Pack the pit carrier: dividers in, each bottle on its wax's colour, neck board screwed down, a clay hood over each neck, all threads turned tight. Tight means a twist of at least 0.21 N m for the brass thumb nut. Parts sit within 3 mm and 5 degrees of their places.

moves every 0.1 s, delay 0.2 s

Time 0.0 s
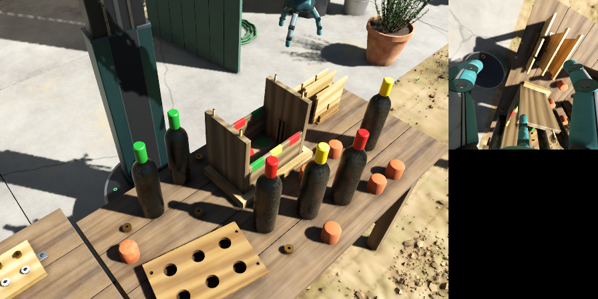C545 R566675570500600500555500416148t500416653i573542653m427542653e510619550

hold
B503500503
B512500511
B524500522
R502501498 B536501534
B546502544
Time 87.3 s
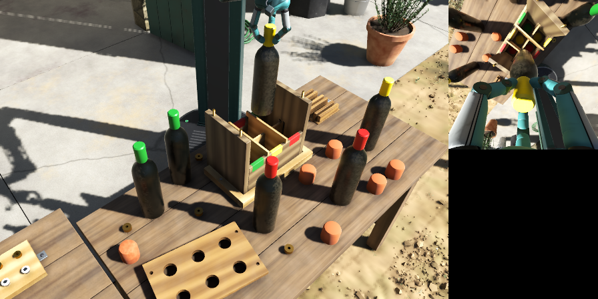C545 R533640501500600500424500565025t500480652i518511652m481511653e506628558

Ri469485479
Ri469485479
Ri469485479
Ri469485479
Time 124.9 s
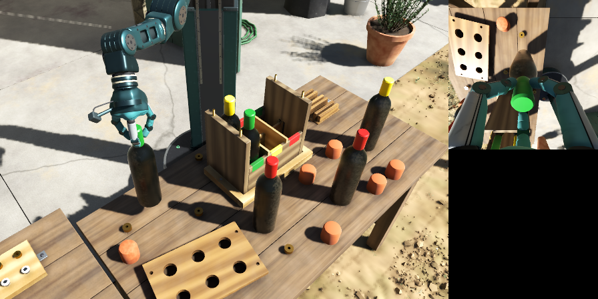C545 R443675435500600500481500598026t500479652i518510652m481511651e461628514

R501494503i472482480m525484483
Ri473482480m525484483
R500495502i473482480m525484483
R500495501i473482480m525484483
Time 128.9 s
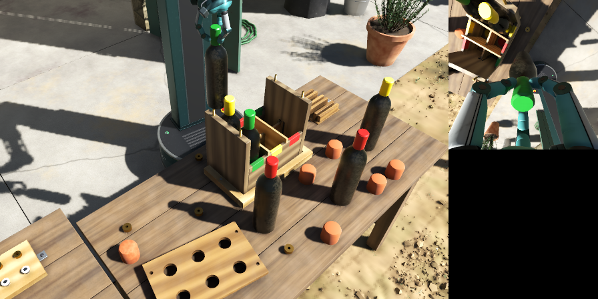C545 R494651523500600500432500573026t500479652i518510652m481511651e482641581

Ri474479480m524483483
Ri474479480m524483483
Rt500525486i474479480m524482483
Ri474479480m524482483
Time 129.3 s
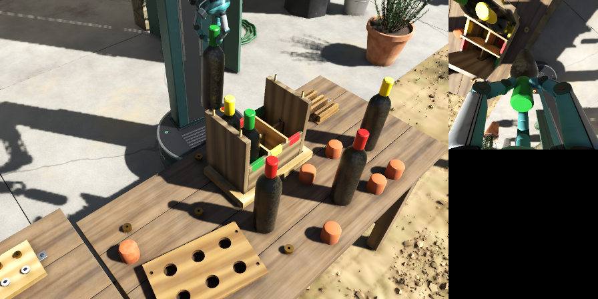C545 R493652521500600501433499574026t500479652i518510652m481511651e481641581

Ri474479480m524482483
Ri474479480m524483483
Ri474479480m524483483
Ri475479480m524482483
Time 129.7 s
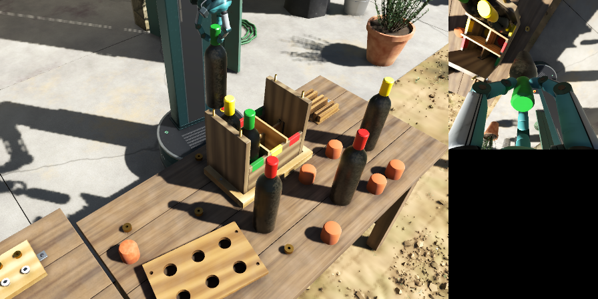C545 R494651522500600501432499574026t500479652i518510652m481511651e481641581

Ri475479480m524482483 B500500500
R502494502i474479480m524482483
R504493501500499500500i475479480m524482483
R511491498500498500500i475479480m524482483
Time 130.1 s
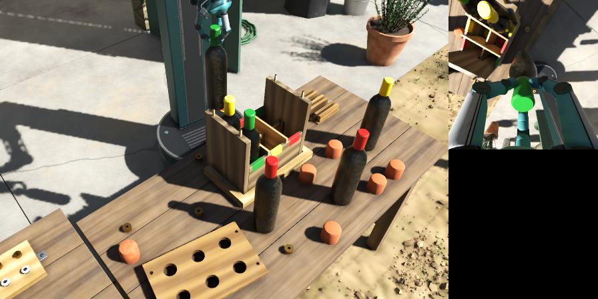C545 R494651522500600501432499573026t500479652i518510652m481511651e481641581

R519488495499497500500i475479480m524482483
R526485492499495500500i475479480m524482483
R532483491499494500500i475479480m524482483
R536483490500493500500i475479480m524482483
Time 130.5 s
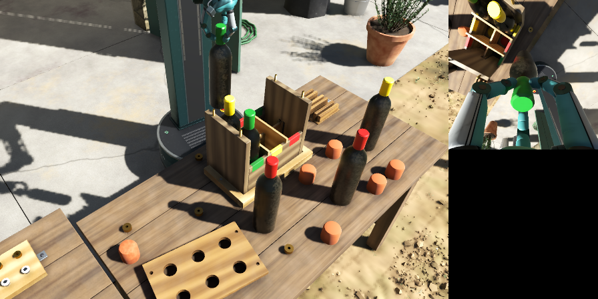C545 R501649519500600500429500570026t500479652i518510652m481511651e485638578

R540484489500493499500i475479480m524482483
R542487489499493499500i475479480m524482483
R543491489499493500500i475479480m523482483
R541494490499494500500i475479480m523482483
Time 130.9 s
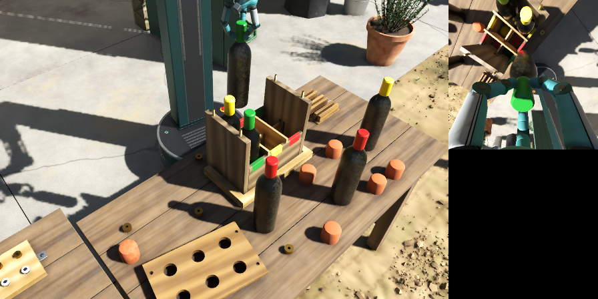C545 R518644514500600500422500563026t500479652i518510652m481511651e494630574

R536497491499496499500i475479480m523482483
R528500494500497499500i475479480m523482483
R519501497500498500500i475479480m523482483
R510500499499498500500i475479480m523482484
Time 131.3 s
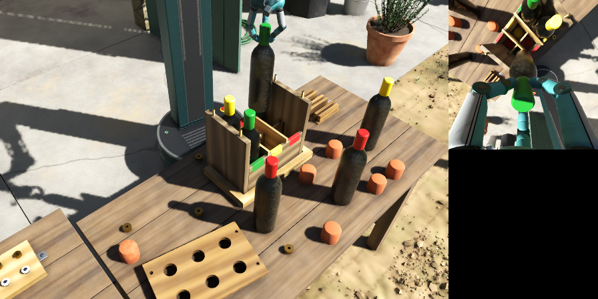C545 R534645510500600501418500557026t500479652i518510652m481511651e503624572

R503497501i475479480m523482484
Rt500526486i475479480m523482484
Ri475479481m523482484
Ri475478481m523482484
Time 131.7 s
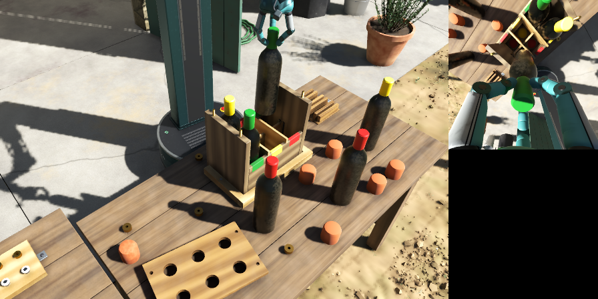C545 R536646509500600500417500555026t500479652i518510652m481511651e504624572

Ri475478481m523482484
Ri475478480m523482484
R499494502i475478480m523482484
Ri475478480m523482484
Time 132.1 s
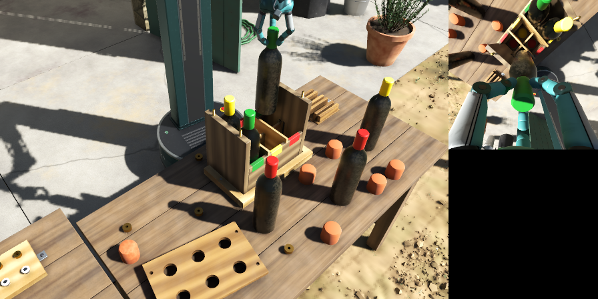C545 R537646509500600500417500555026t500479652i518510652m481511651e504624572

Ri475478481m523482484
Ri475478480m523482484
Ri475478480m523482484
Ri475478480m523482484
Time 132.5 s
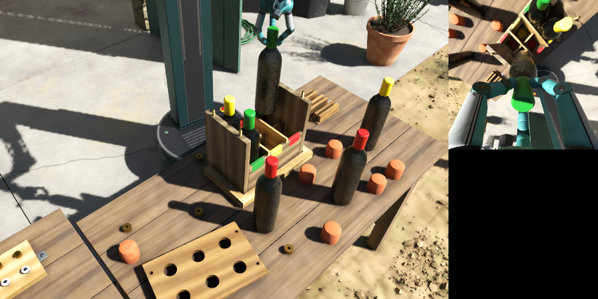C545 R536646509500600500417500555026t500479652i518510652m481511651e504624572

Ri475478480m523482484
Ri475478480m523482484
Ri475478480m523482484
Ri475478480m523482484
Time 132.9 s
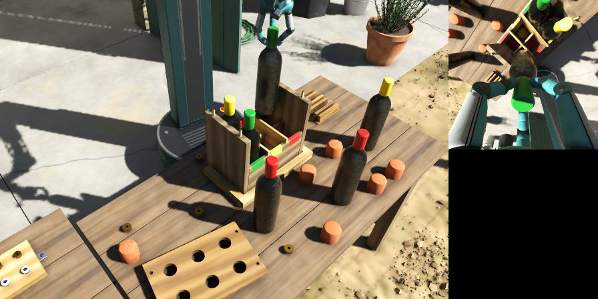C545 R536646509500600500417500555026t500479652i518510652m481511651e504624572

Ri475478480m523482484
Ri475478480m523482484
Ri475478480m523482484
Ri475478480m522482484
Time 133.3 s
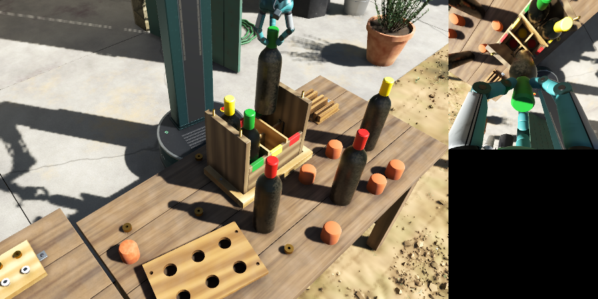C545 R536646509500600500417500555026t500479652i518510652m481511651e504624572

Ri475478480m522482484
Ri475478480m522482484
Ri475478480m522482484
Ri475478480m522482484
Ri475478480m522482484
R500496502i475478480m522482484
R501498503i476478480m522482484
R502500504i476478480m522482484
R504501505i476478480m522482484
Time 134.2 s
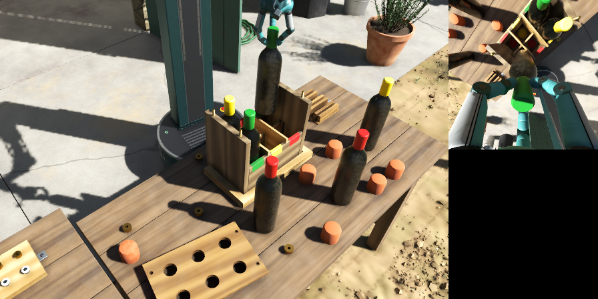C545 R537646509500600500417500555026t500479652i518510652m481511651e504624572

R504501504i476478480m522482484
R503502504i476478480m522482484
R501504503i476478480m522482484
R500507502i476478480m522482484
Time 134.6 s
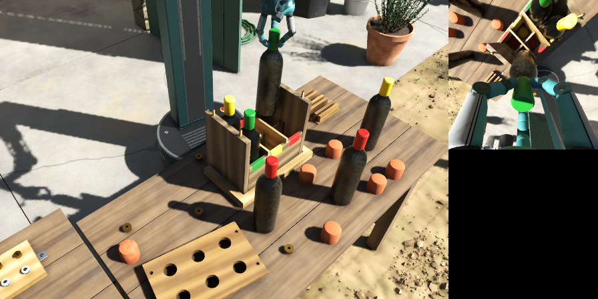C545 R538649510500600500417500555026t500479652i518510652m481511651e505626574

R499509502i476478480m522482484
R499510502i476477480m522482484
R499509502i476477480m522482484
R498506503i476477481m522482485
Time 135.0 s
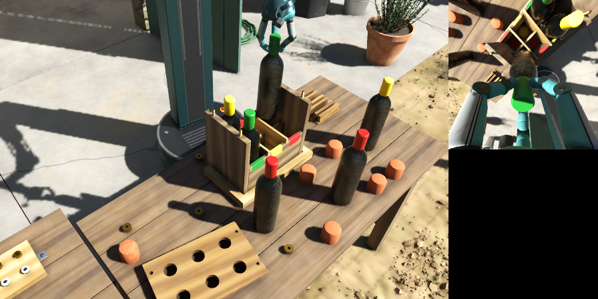C545 R539654510500600500417500555026t500479652i518510652m481511651e505629575

R497503504i476477481m522482485
R497503504i476477480m522482484
R498508503i476477480m522482484
R499520500501500500500i476477480m522482484
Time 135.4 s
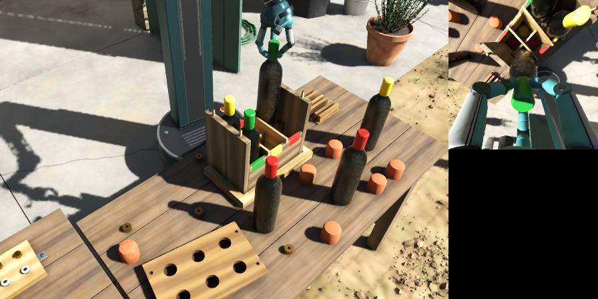C545 R538659511500600500417500555026t500479652i518510652m481511651e504631577

R500533498i476477481m522482485
R501540498i476477481m522482485
R501539498i476477480m522482484
R501531499i476477480m522482484
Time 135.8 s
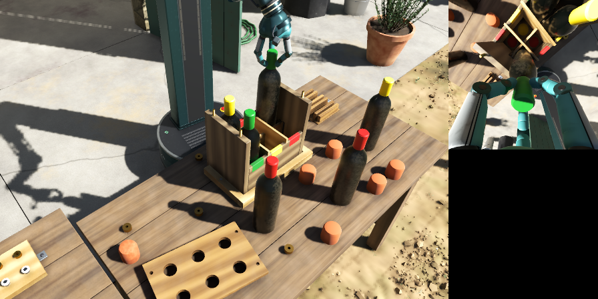C545 R538671511500600501417499555026t500479652i518510652m481511651e503635579

R500521500i476477480m522482484
R500511500499500500500i476477480m522482484
R500504501i476477481m522482485
R500499501i476477481m522482485
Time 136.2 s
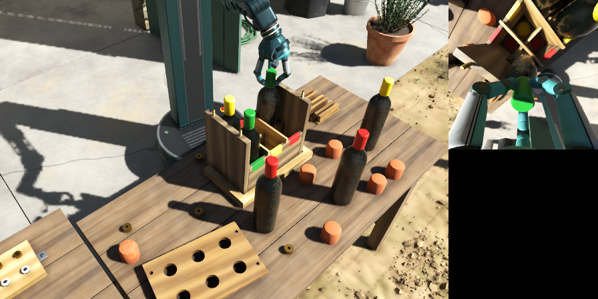C545 R538685510500600501417499555026t500479652i518510652m481511651e502637581

Ri476477480m521482484
Ri476477480m521482484
Ri476477480m521482484
Ri476477481m521482485
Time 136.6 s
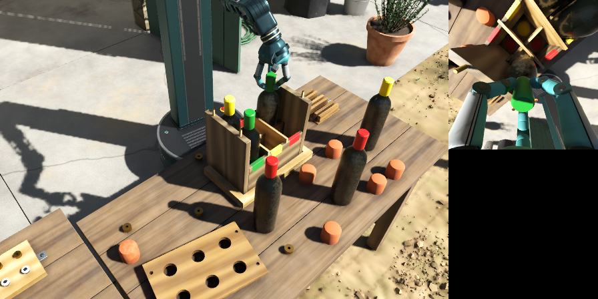C545 R538687509499600501417499555026t500479652i518510652m481511651e502637581

R500495502i476477481m521482485
R500496503i476477481m521482485
R500497503i476477481m521482485
R500501502t500519491i482483487m516487490
Rt500506498i495495497m505496498
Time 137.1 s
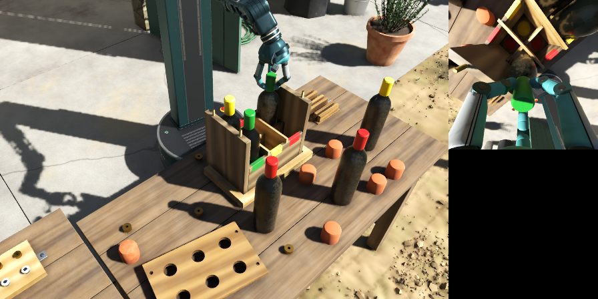C545 R539687510499600501417499555026t500479652i518510652m481511651e502638582

Rt500499500i501500500m499500500
Rt500499500m499501500
Rt500498500i501501500m499501500
Rt500498500i501501500m499501500
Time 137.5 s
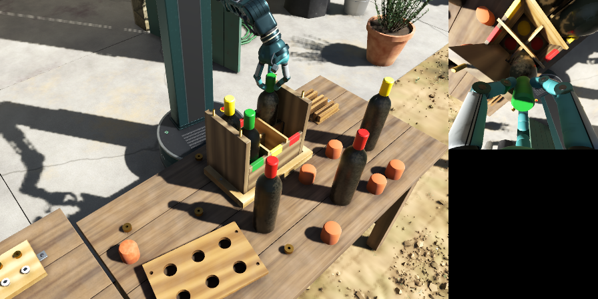C545 R539687510500600501417499555030t500477652i520512652m479512652e502637581

Rt500493500i506504500m495503500
Rt500492500i509505500m492504500
Ri507504500m492505500
Ri503502500m497502501
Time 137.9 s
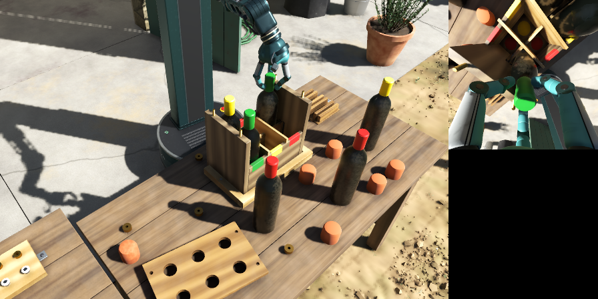C545 R539687510500600501417499555041t500471652i525514652m474515652e502637581

Rm501500501
hold
Rm502499500
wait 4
R500500499
R500501499
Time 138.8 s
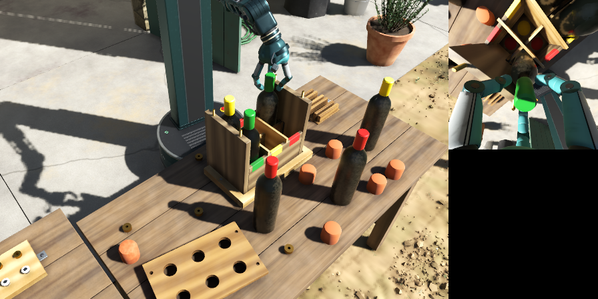C545 R539687510499600501417499555048t500468653i528516652m472516653e502638581

hold
hold
hold
R499500502
R498501503499500499500t500503500i498499500m503498500
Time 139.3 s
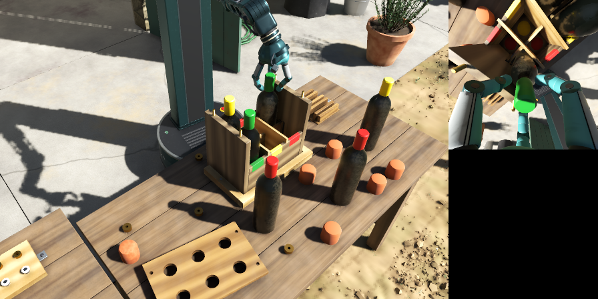C545 R539688510499600501417499555048t500468653i528516652m472516653e502637581

R498501503t500505500i496497500m505497500
Rt500505500
Rt500505500i496497500m505497500
R500500500t500505500i496497500m505497500
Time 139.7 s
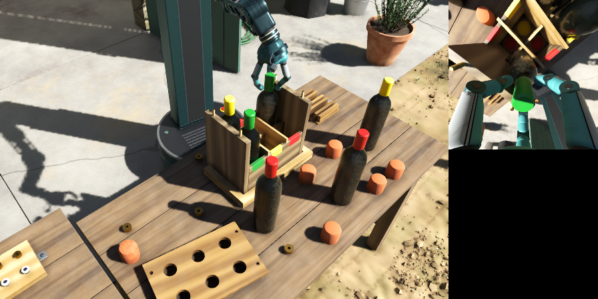C545 R538688511500600500417500556040t500472653i525514652m476514653e502639583

Rt500505500i496497500m505497500
Rt500505500i496497500m505497500
Rt500501500i496497500m501500500
Rt500501499i499500499m502499499
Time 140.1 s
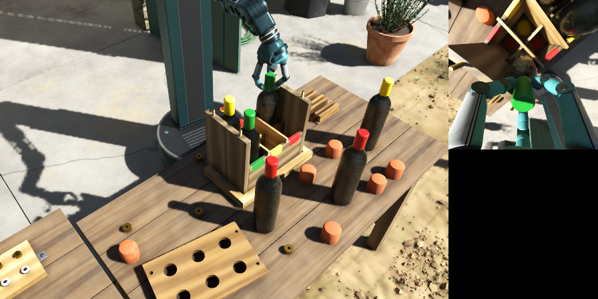C545 R538688511500600500417500555030t500477653i521512653m480512653e502639583

Rt500511495i488493494m514492493
Rt500519492i479488488m523487487
Rt500519491i478487487m524486486
Rt500519491i477487487m525485485
R500497500t500521489i474485484m527484482
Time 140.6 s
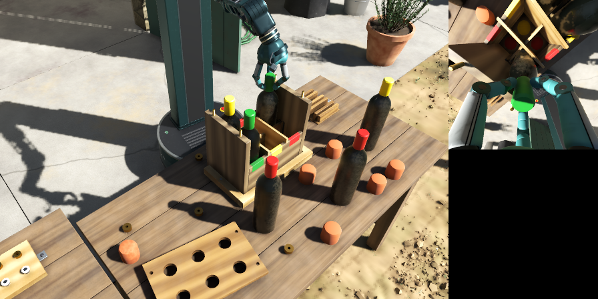C545 R538688511500600500417500555026t500479652i519511652m481511652e502639583

R500494500t500524487i472484481m530482479
R500492499t500525486i471483480m531482478
R500490499
R500489499
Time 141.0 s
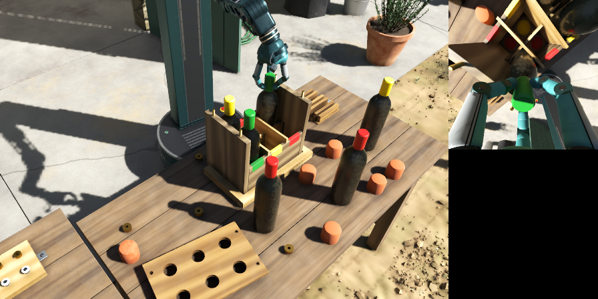C545 R538688511500600501417500555026t500479652i519511652m481511652e502639583

R501490499
R501493498500500500500
R501491498
R501492498500500501500
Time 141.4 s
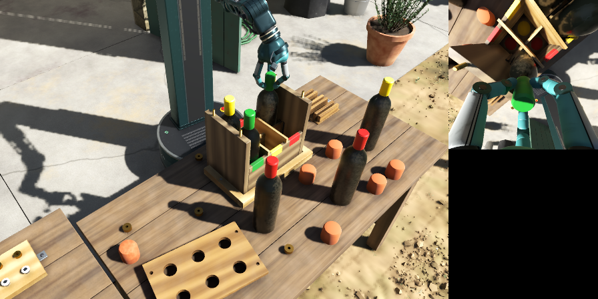C545 R538686510500600501417500555026t500479652i519511652m481511652e502638582

R500494498
R500498500
R499498501
R500497501
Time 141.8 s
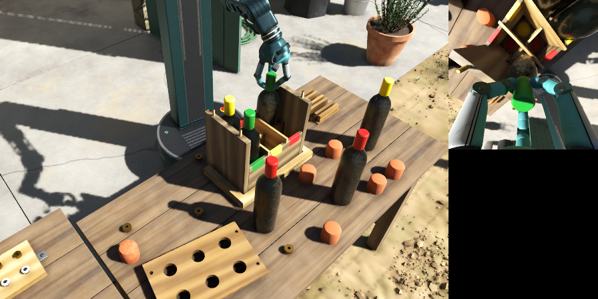C545 R539686509499600501417499556026t500479652i519511652m481511652e503636581

hold
hold
hold
hold
hold
